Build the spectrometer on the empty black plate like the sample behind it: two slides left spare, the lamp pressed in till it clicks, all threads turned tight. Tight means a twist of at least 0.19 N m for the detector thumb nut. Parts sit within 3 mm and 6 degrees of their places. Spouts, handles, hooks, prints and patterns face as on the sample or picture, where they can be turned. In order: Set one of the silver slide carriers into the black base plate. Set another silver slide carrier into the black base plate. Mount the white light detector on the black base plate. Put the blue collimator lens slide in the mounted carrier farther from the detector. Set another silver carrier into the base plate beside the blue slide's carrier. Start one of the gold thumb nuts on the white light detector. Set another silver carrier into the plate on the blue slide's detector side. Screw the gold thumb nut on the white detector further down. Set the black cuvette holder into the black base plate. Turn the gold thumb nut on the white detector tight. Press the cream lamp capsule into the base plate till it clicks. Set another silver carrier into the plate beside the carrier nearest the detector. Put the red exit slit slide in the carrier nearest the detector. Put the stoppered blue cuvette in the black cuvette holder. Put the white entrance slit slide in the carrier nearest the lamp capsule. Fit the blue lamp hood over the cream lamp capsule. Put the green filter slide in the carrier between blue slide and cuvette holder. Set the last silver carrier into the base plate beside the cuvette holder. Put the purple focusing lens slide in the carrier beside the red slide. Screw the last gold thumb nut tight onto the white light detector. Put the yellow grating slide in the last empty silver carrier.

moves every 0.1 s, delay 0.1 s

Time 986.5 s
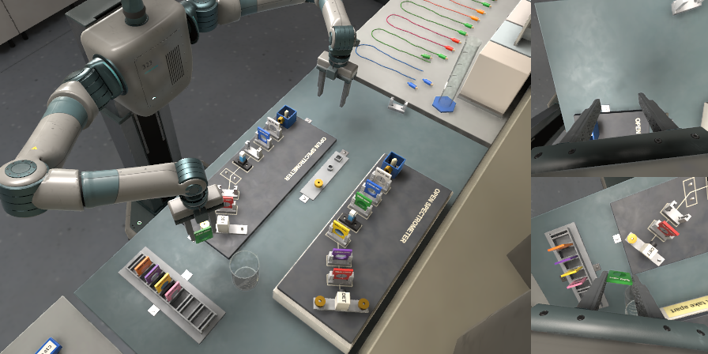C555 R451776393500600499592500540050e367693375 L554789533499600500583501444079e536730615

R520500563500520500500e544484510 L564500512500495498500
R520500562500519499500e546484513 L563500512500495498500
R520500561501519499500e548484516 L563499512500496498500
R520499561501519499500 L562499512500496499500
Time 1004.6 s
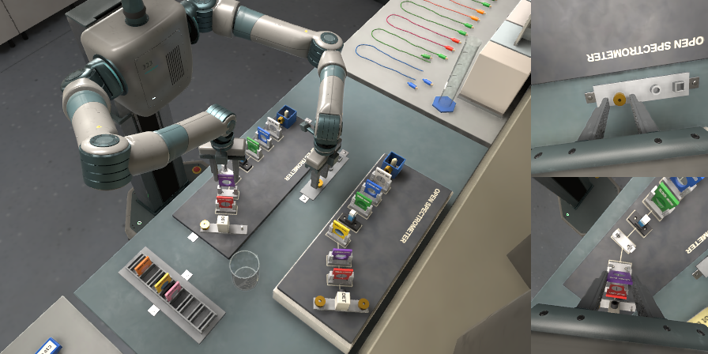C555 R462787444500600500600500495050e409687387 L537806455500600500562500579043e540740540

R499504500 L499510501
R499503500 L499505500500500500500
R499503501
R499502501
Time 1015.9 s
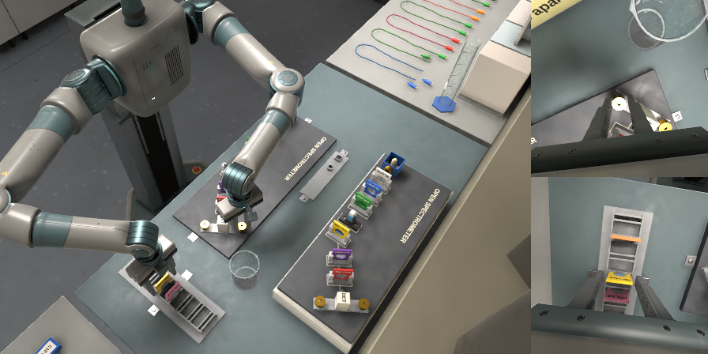C555 R421802365500600500562500578067e338715374 L475806411499600501424500435033e507734490

L500499502500435499500
L500499501500435500500
L500499501500435500500e498502499
L500499501500435500500
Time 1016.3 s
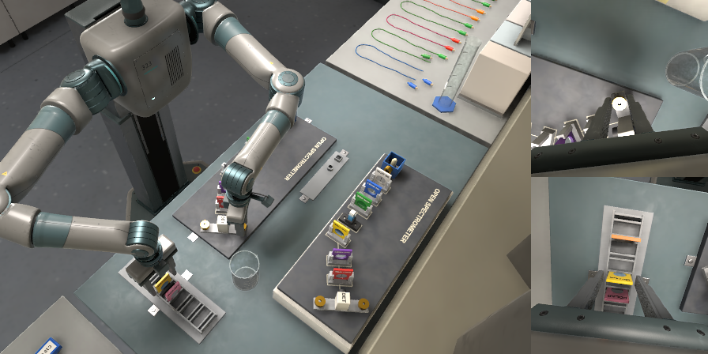C555 R421802365500600500562500578067e338715374 L475806411500600500492500400033e507735490

L499499502500435500500
L499498502500435500500
L499499502500435500500
L500499501500435500500e497504498
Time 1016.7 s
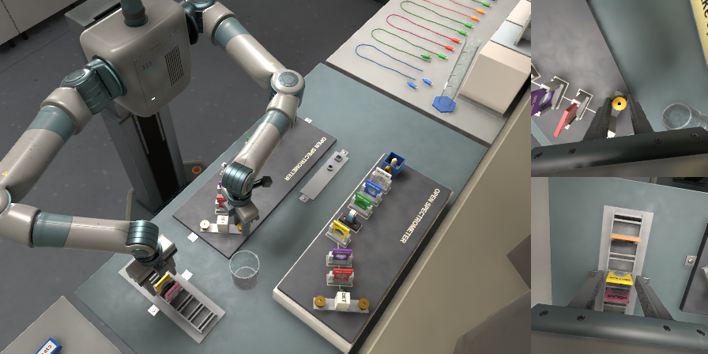C555 R421802365500600500562500578067e338715374 L475806411500600500564500423033e508735490

L500499501500435500500
L500498501500435500500
L500499502500435500500e497502497
L500499502500435500500
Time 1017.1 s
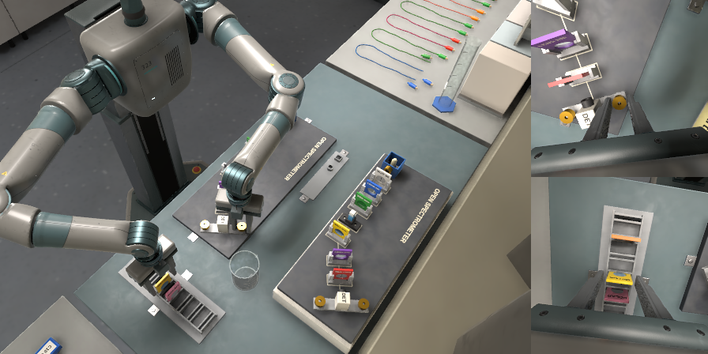C555 R421802365500600500562500578067e338714374 L475806411500600500600500490033e507737490

L500499502500435500500
L499499502500435500500
L500499502500435500500
L500499501500435500500e497506499
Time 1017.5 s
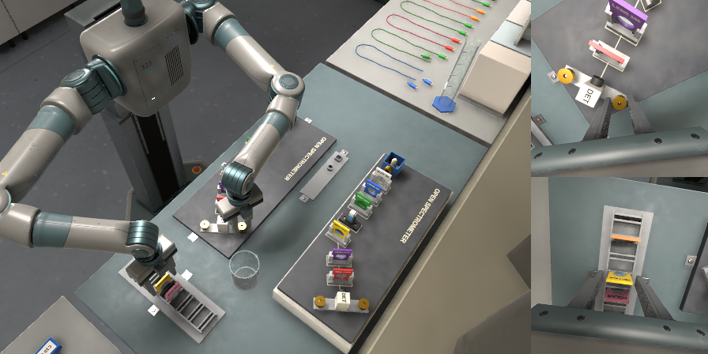C555 R421802365500600500562500578067e338714374 L475806411500600500578500563033e507738490

L500498501500435500500
L500498501500435500500
L499499502500435500500e497506499
L500499502500435500500
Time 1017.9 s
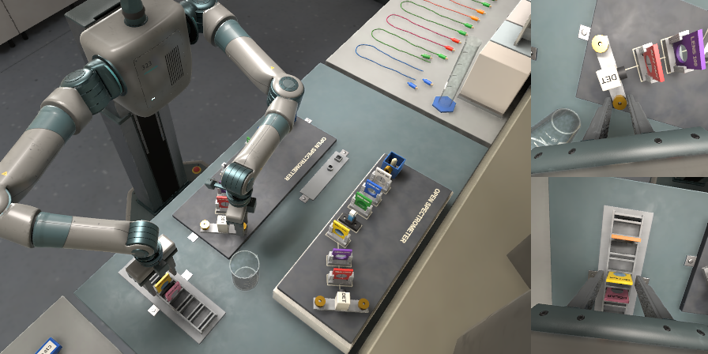C555 R421802365500600500562500578067e338715374 L475806411500600500511500599033e507740490

L500499502500437500500
L500499502500445500500
L500499501500458499500e497503499
L500499502500485499500
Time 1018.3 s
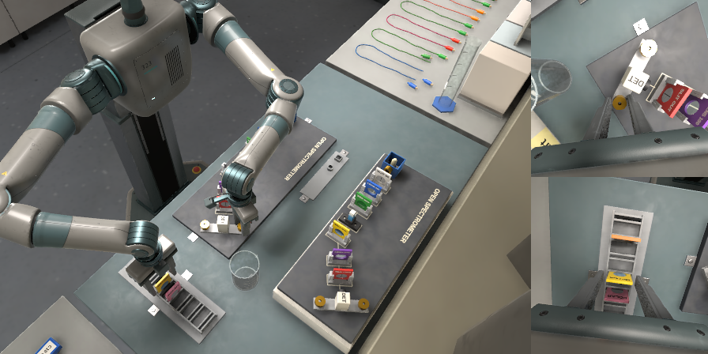C555 R421802365500600500562500578067e338714374 L475806411500600501441499581033e506743490

L499499502500513500486
L499499502500540500500
L500499501499556500500
L500499501499565500500e500493498
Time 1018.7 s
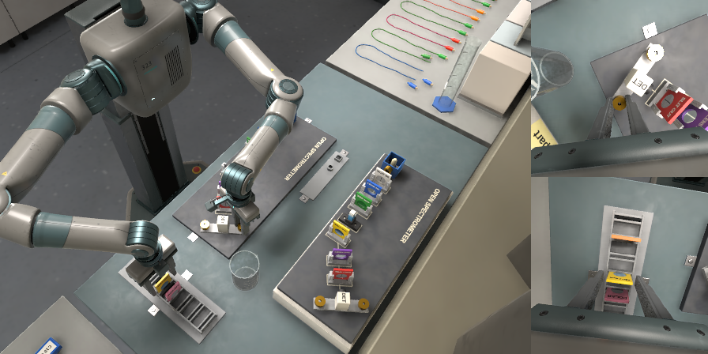C555 R421802365500600500562500578067e338715374 L475806411500600501443500582025e506742490

L500499501500566500500
L500499501500558500492
L500499501500547500500
L500499501500529500500
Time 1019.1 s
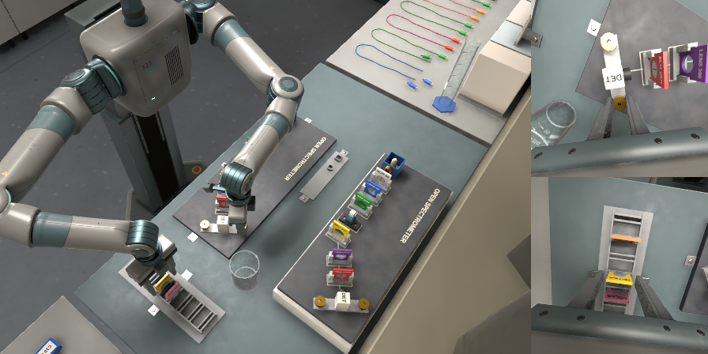C555 R421802365500600500562500578067e338715374 L475806411501600500515500599025e507740490

hold
L500499501500505500500
hold
hold
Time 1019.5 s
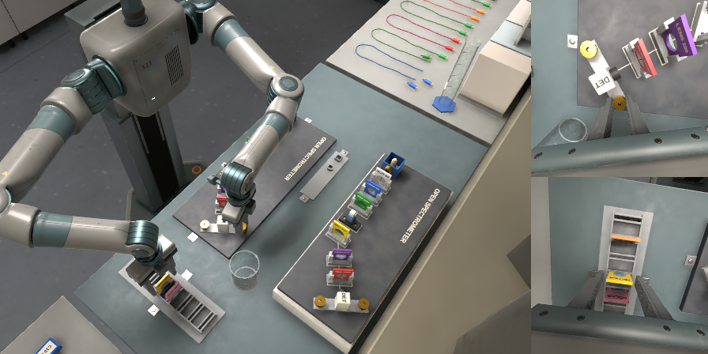C555 R421802365500600500562500578067e338715374 L475806411501600500539500592025e507740490

hold
L500499501500511500500
L500499501500524500500e499496499
L500499501500540500500
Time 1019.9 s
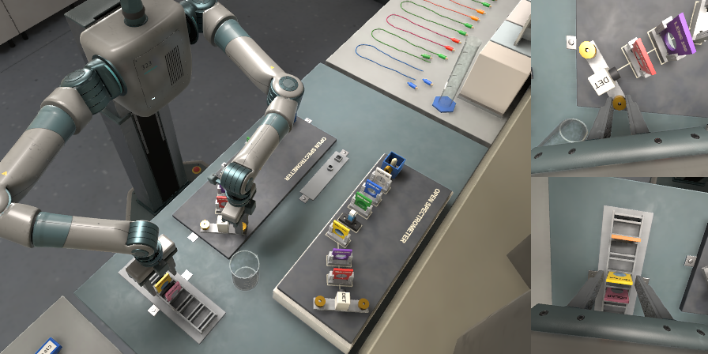C555 R421802365500600500562500578067e338715374 L475806411501600500543500590025e507740490

L500499501500552500500
L500499501500559500500
L500499501500563500500e498495497
L500499501500563500500
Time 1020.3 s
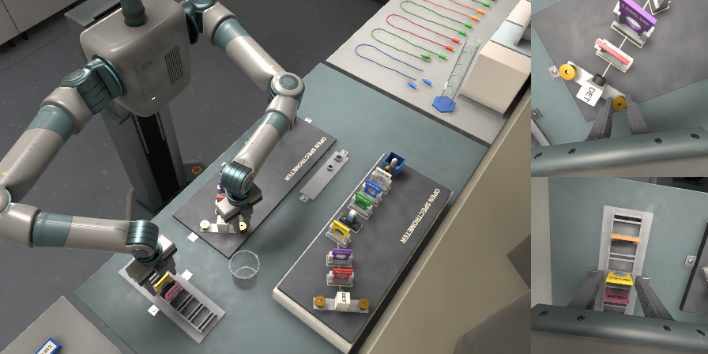C555 R421802365500600500562500578067e338715374 L475806411501600500584500554025e507738490

L500499501500564500500
L500499501500563500500
L500499501500564500500e498495497
L500499501500564500500
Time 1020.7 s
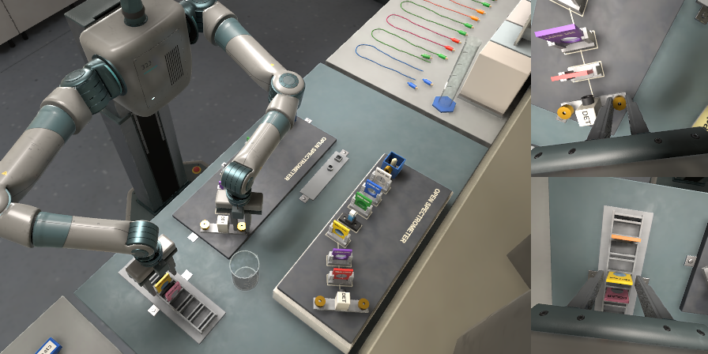C555 R421802365500600500562500578067e338714374 L475806411500600500598500482025e508737490

L500499501500564500500
L499499501500563500500
L499499501500563500500e497496497
L499499501500563500500
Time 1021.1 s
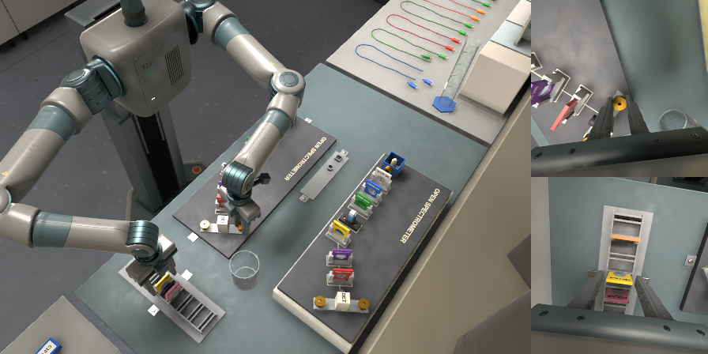C555 R421802365500600500562500578067e338715374 L475806411500600500559500419025e508736490

L499499501500564500500
R499499501 L499499501500564500500
L499499501500564500500
L499499501500563500500e497496497
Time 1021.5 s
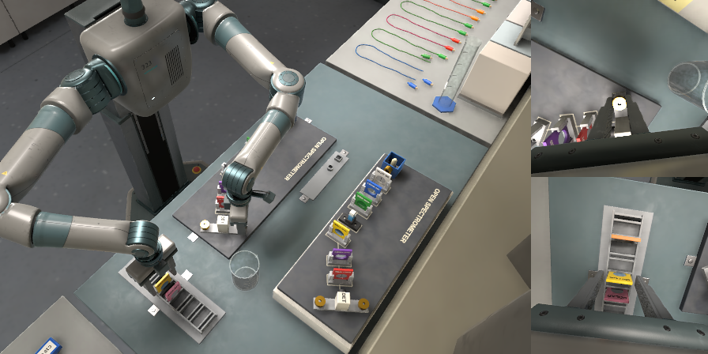C555 R421802365500600500562500578067e338714374 L475806411499600500487500401025e508734490

L500499501500563500500
L500499501500563500500
L500499501500564500500
L500499501500564500500
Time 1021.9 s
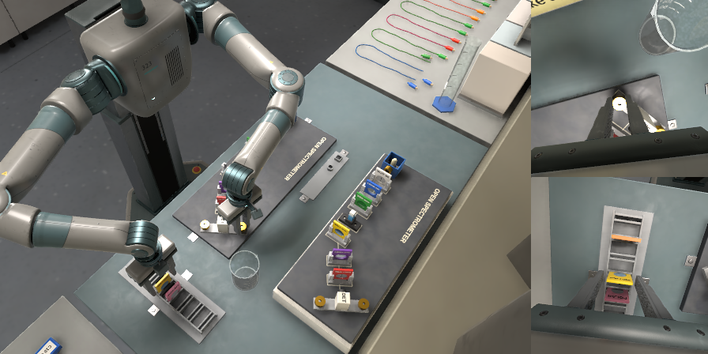C555 R420802365500600500562500578067e338715374 L475806411499600500422500437025e508733490

L500499501500562500500e497498498
L500499501500554500500
L500499501500541500500
L500499501500515500500
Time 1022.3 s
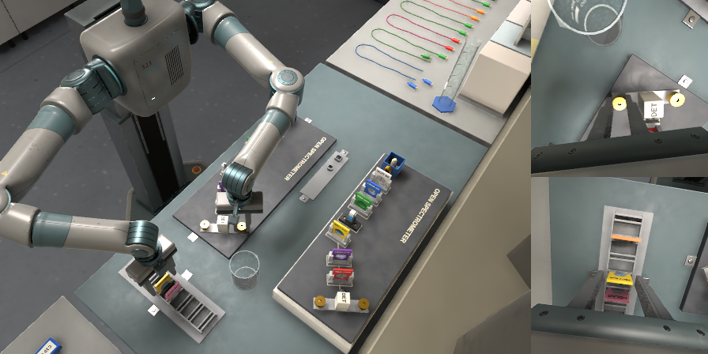C555 R421801365500600500562500578067e338714374 L475806411500600501400500505025e507733490

L500499501500488500510
L500499501500463500509e499500500
L500499502500447500500
L500499502500439499500
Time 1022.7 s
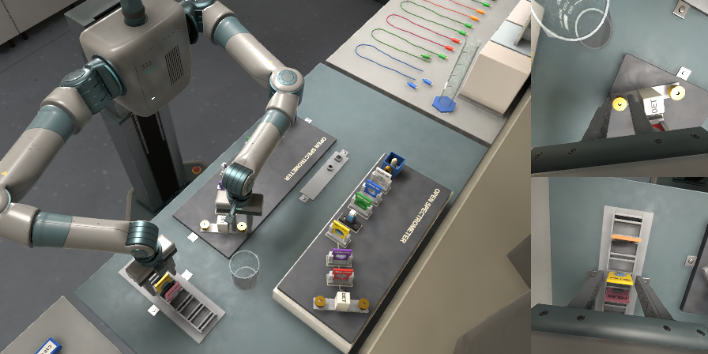C555 R420802365500600500562500578067e338714374 L475806411500600501400500503034e507733490

L499498502500436499500
L499499502500435500500e498504499
L499499502500435500500
L500499502500435500500
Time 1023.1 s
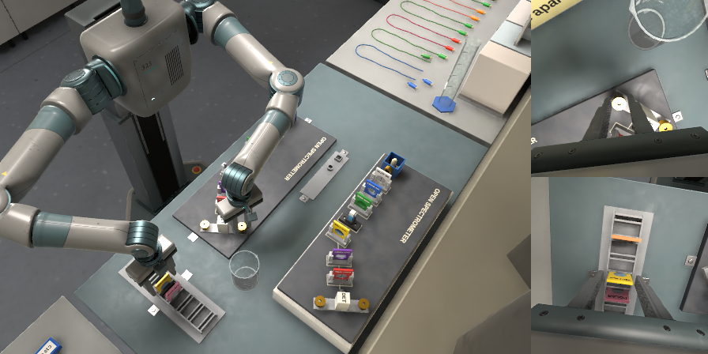C555 R420802365500600500562500578067e338715374 L475806411500600501424500435034e507734490

L500499502500435500500e498502498
L500499501500435500500
L500499501500435500500
L500499502500435500500
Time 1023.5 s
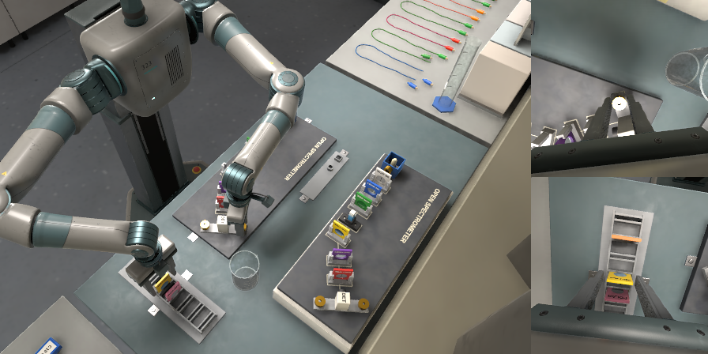C555 R420802365500600500562500578067e338715374 L475806411499600500492500400034e507734490

L500499502500435500500e498502498
L500499502500435500500
L500499501500435499500
L499499501500435500500
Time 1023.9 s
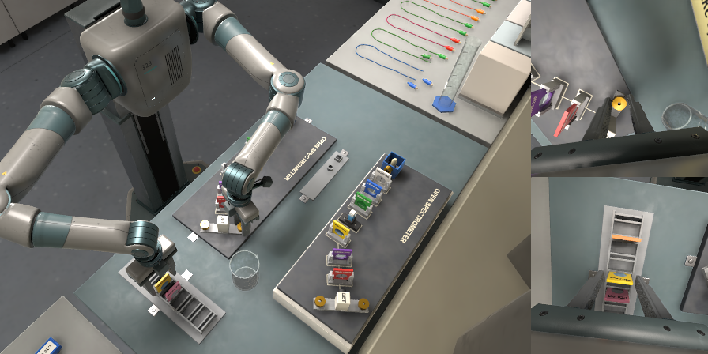C555 R421802365500600500562500578067e338715374 L475806411499600500564500423034e508735490

L499499501500435500500
L500499502500435500500e498503499
L500499502500435500500
L500499502500435500500
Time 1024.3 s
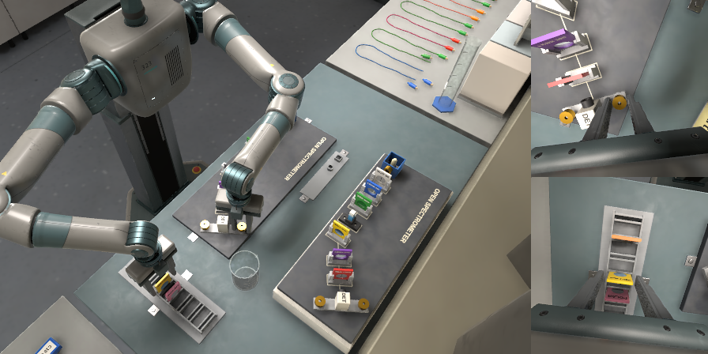C555 R420802365500600500562500578067e338715374 L475806411500600500600500490034e507737490

L500499502500435500500
L500499502500435500500e497505498
L500499501500435500500
L500498501500435500500
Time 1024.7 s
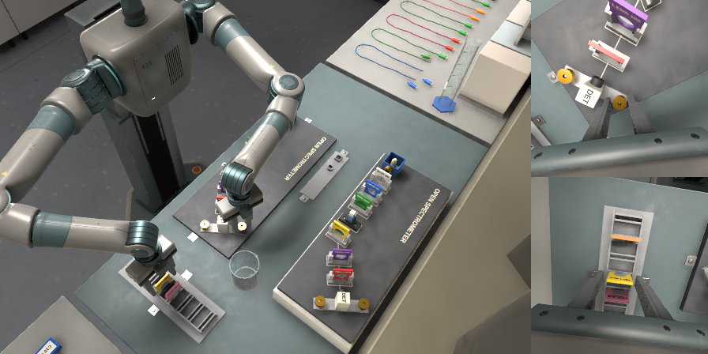C555 R420802365500600500562500578067e338715374 L475806411500600500578500563034e507738490

L499498502500435500500e497506499
L499499502500435500500
L500499502500436500500
L500499501500435500500e497505499
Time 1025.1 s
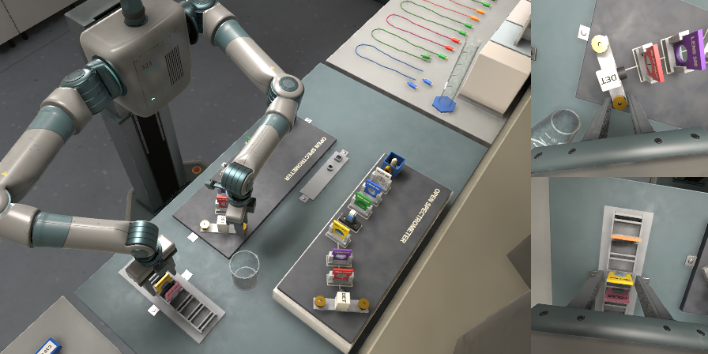C555 R420802365500600500562500578067e338715374 L475806411500600500511500599034e507740490

L500499501500437500500
L500499501499445500500
L500499502499458500500
L500499502500485500500
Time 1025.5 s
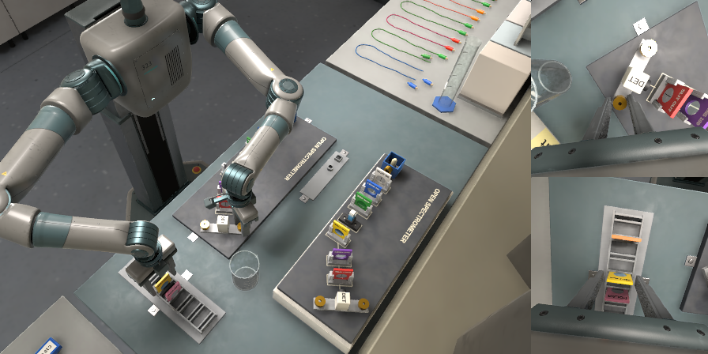C555 R420802365500600500562500578067e338715374 L475806411500600501441499581034e506742490

L500499502500513500486
L499499502500539500500e498495497
L500499501500556499500
L500499501500565499500
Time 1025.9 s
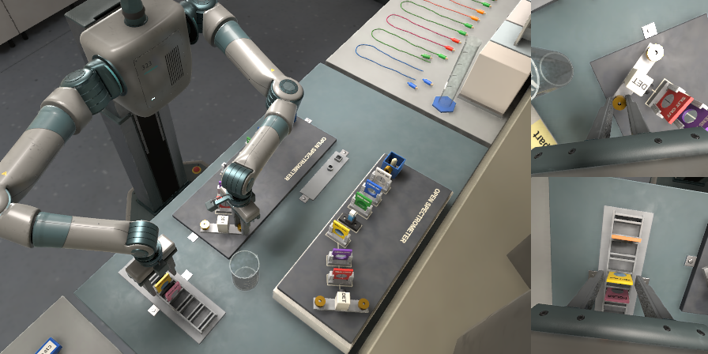C555 R420802365500600500562500578067e338715374 L475806411500600500443499582026e506743490

L500499501499568500500e500492498
L500499501499569500490
L500499501499569500500
L500499501499569500500
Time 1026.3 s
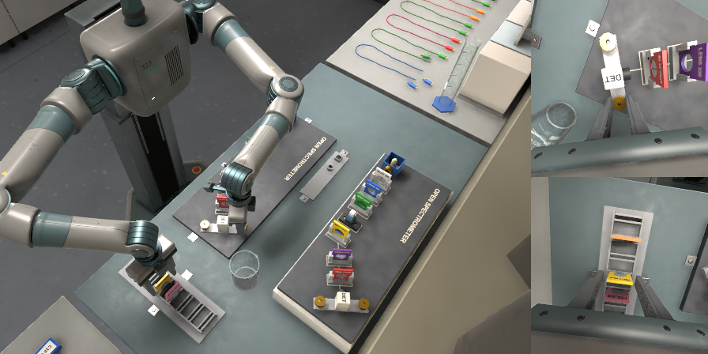C555 R420802365500600500562500578067e338715374 L475806411500600500518500598026e507740490

L500499501499569500500e500495499
L500499501500569500500
L500499501500567500500
L500499501500558500500
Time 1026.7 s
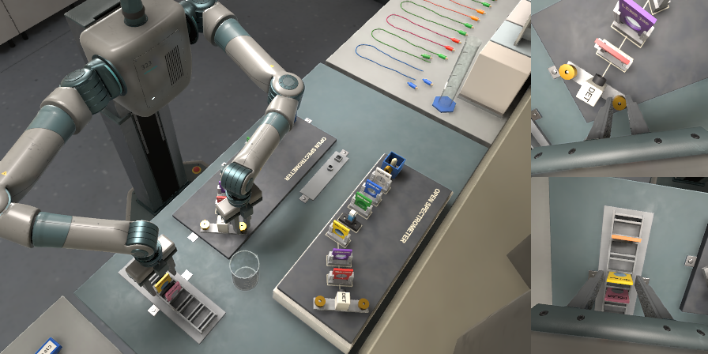C555 R420802365500600500562500578067e338714374 L475806411500600500585500553026e507738490

L500499501500547500500e499496499
L500499501500529501500
hold
L500499501500505500500
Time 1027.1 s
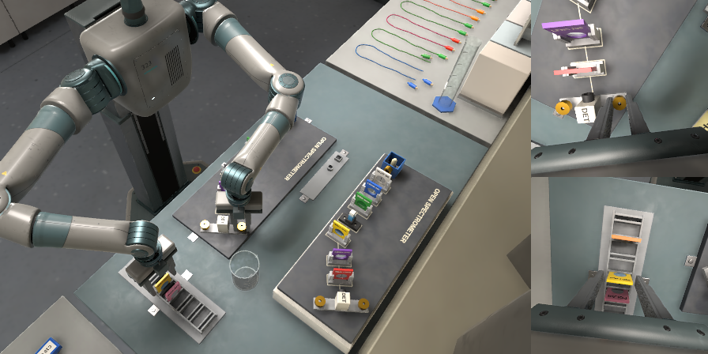C555 R420802365500600500562500578067e338715374 L475806411500600500600500497026e507737490

hold
hold
hold
L500499501499511500500
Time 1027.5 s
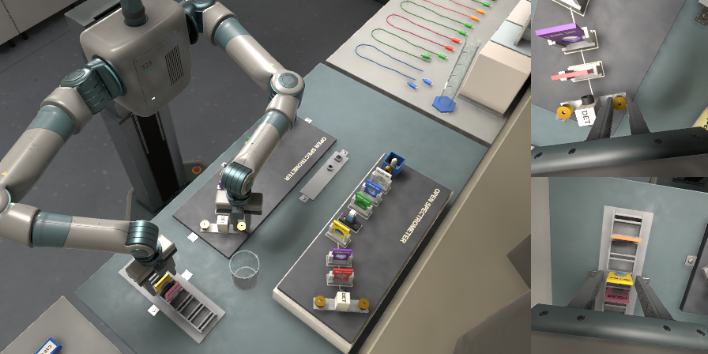C555 R420802365500600500562500578067e338715374 L475806411500600500600500492026e507736490

L500499501500523500500
L500499501500539500500
L500499501500551501500
L500499501500558501500e499496499
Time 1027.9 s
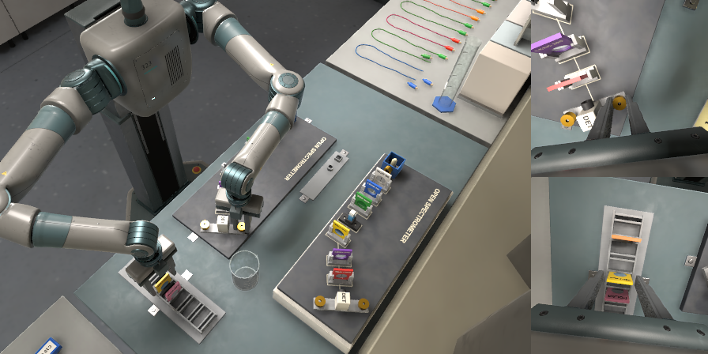C555 R420802365500600500562500578067e338715374 L475806411500600500595500469026e507736490

L500499501500560501500
L500499501500561501500
L499499501500562501500
L499499501500562501500e498497498
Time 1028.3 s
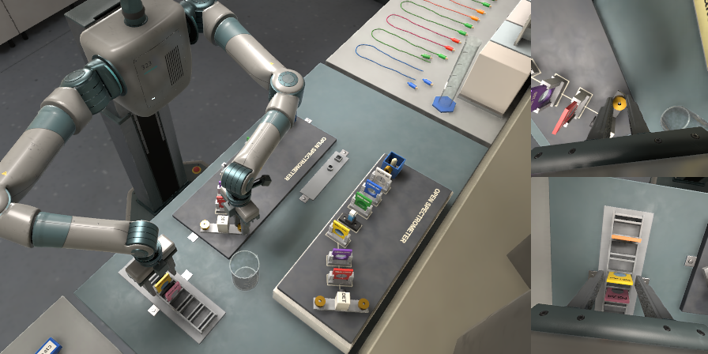C555 R420802365500600500562500578067e338715374 L475806411500600500553500415026e507735490

Re504498499 L499499501500562500500
L499499501500561500500
L500499501500561500500
L500499501500562500500
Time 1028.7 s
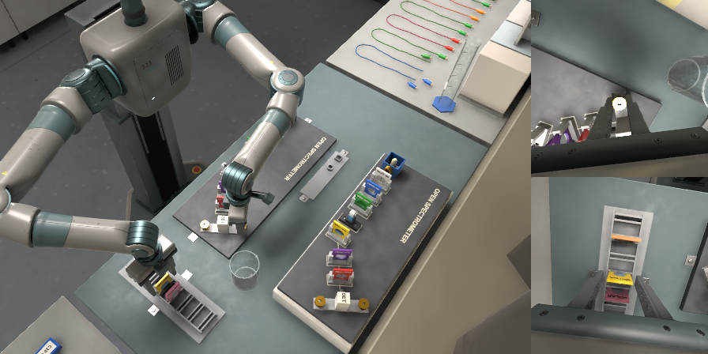C555 R421801365500600500562500578067e338714374 L475806411500600500482500402026e508733490

L500499501500562500500
L500499501500562500500
L500499501500562500500
L499500502500562500500e498498498
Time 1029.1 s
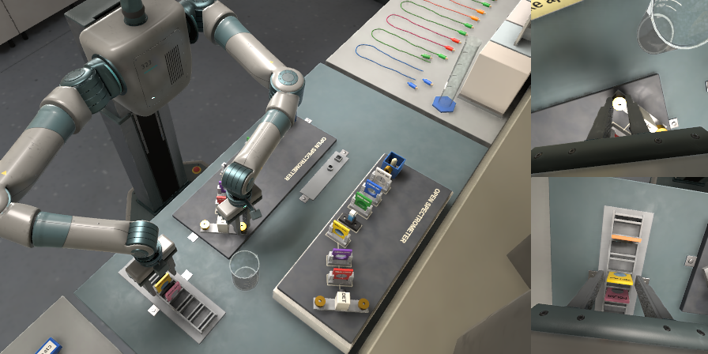C555 R420802365500600500562500578067e338714374 L475806411500600500421500439026e508734490

L499500502500561500500
L499500502500554500500
L500500502500543500500
L500500502500518500500
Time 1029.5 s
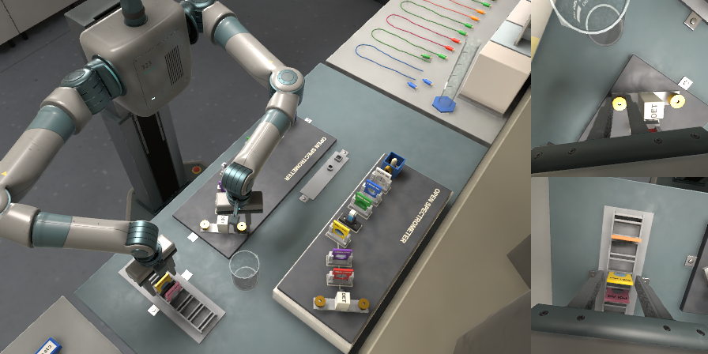C555 R420802365500600500562500578067e338715374 L475806411500600500400500502026e507733490

L500499502500491500507
L500499502500465500500e498499498
L500499502500447500500
L500499501500438500500
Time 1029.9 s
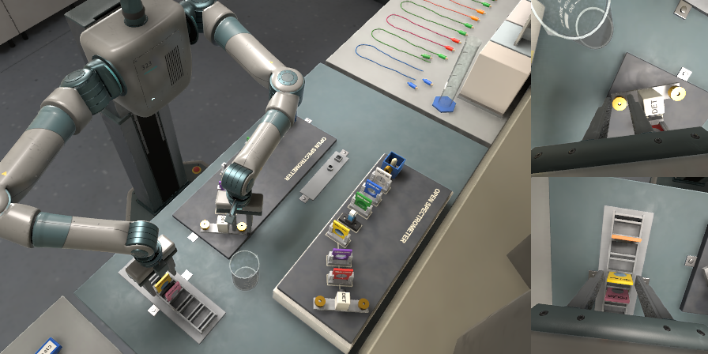C555 R420802365500600500562500578067e338715374 L475807411500600501400500502034e507733490

L499499501500435500500
L499499501500434500500e497504498
L499499502500434500500
L500499502500433500500
